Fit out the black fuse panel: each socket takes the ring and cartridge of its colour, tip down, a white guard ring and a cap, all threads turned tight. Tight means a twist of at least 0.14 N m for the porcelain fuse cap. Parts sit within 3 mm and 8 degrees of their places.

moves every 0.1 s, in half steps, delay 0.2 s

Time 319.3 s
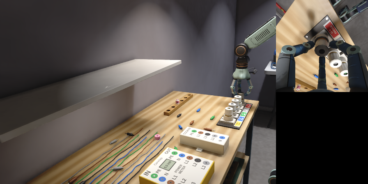C517 R642607542501600499482499402043t500470647i526515647m475515647e696496493

R500500500501434501500
R500500500500476500500
hold
R500500500
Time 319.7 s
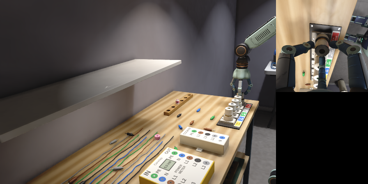C517 R642606542500600500552500415043t500470647i526515647m475515647e696496493

Rt500505500i495497500m505497500
R500500500500504500500
R500500500500508500500t500505500i495497500m505497500
R500500500500508500500t500505500i495497500m505497500
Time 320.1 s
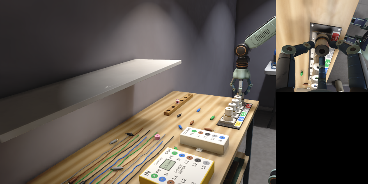C517 R642606542501600500552500415038t500473647i524514647m477514647e696496493

R500500500500514500500t500501500i499500500m502498500
R500500500501550499500t500508497i490494495m509494495
R500502500501590499500t500515493i480489489m518489490
R500502500500606500500t500519491i476487487m522487487
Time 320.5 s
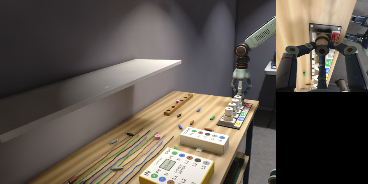C517 R642606542501600500541500409033t500475647i522512648m480512648e696496493

R500500500501610501500t500520491i475487486m524486486
R500500500501610501500t500519491
R500500500500610500500i476486486
R500500500500610500500
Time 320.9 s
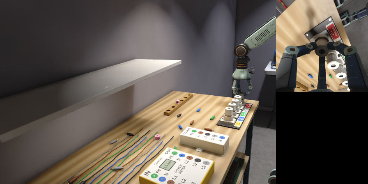C517 R642607542501600500474500403029t500477646i520511646m481512646e696496493

R500500500500610500500
R501498499500610500500
R500500500500610500500
R500500500501610501500
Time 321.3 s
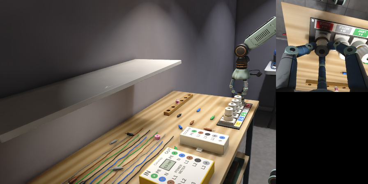C517 R642607542501600500407501463029t500477646i520511646m481512646e696496493

R501498499501612501500
R501500499500610500500
R500500500500608500500
R500498500500610500500
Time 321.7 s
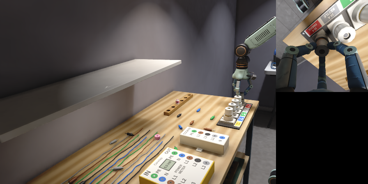C517 R642607542500600500410500544029t500477646i520511646m481512646e696496493

R499500499500610500500
R499500499500612500500
R500498500501610501500
R500500500501610501500
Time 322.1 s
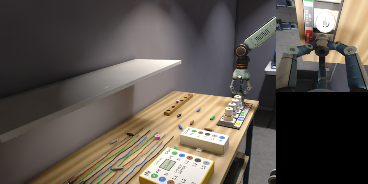C517 R642607542501600499472501596029t500477646i520511646m481512646e695496493

R499500499500610500500
R499500499500610500500
R500500500500604500500
R500498500500580500500
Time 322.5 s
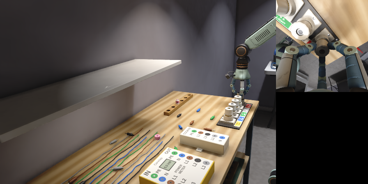C517 R642607542500600500552500585029t500477646i520511646m481512646e696496493

R500498500500554500500t500516492i479489488m520487488
R500498500500544500500t500514494i481491491m517488491
R500498500500540500500t500516493i478490489m519486489
R499500501500540500500t500518492i475489487m520484487
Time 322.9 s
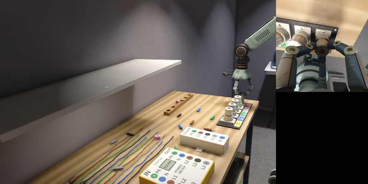C517 R643607542500600500589500546030t500477646i521510646m482513646e696496493

R499500501500538500500t500519491i473489485m521483486
R499498501500530500500i473490485m520482486
R499498501500520500500i473491486
R500500500500494500500
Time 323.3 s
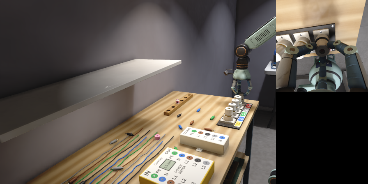C517 R642607542500600500597500522030t500477646i522510647m483514646e696496493

Ri471493485m518479486
hold
hold
hold
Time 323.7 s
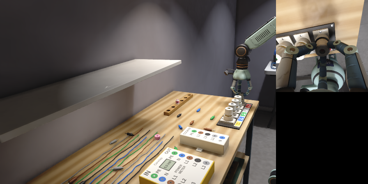C517 R642607542500600500598500521030t500477646i522510647m483514646e696496493

R500500500500500500500t500512495i482493492m514488492
R500500500500496500500t500503499i495499499m503497499
R500500500500494500500t500498500i501501500m499501500
R499500501500494500500t500497500i503502500m497502500
R500498500t500494500i505503500m494503500
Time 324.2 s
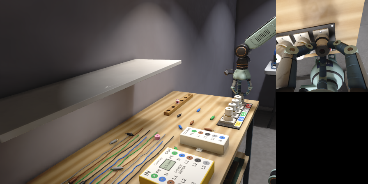C517 R642607542500600500597500524032t500476646i523510647m482514647e696496493

R500494500t500492500i506505500m491503500
R500472500t500495500i503504500m493501500
R500448500500504500500
R500430500500514500500m499499500
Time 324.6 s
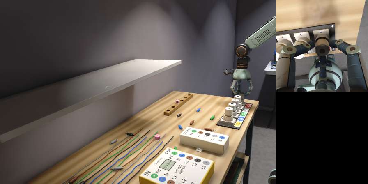C517 R642606542500600500597500526046t500469647i528514647m475517647e697496492

R500424500500520500500
R500436500500516500500
R503458500499512499500
R500480500
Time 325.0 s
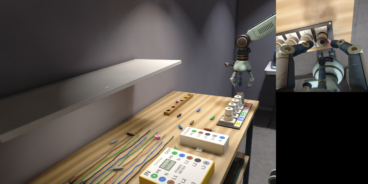C517 R642591542500600500599500516048t500468646i528516647m473516647e702494487

R500494500
R500500500500500500500
hold
hold
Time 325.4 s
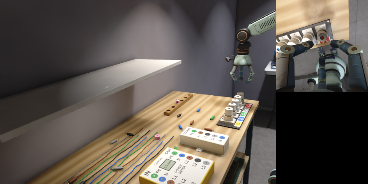C517 R642587542500600500599500512048t500468646i528516647m473516647e703494486

hold
hold
hold
hold
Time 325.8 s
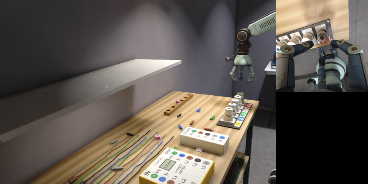C517 R642587542500600500599500512048t500468646i528516647m473516647e703494486

hold
hold
hold
hold
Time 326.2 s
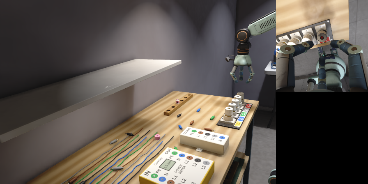C517 R642587542500600500599500512048t500468646i528516647m473516647e703494486

done
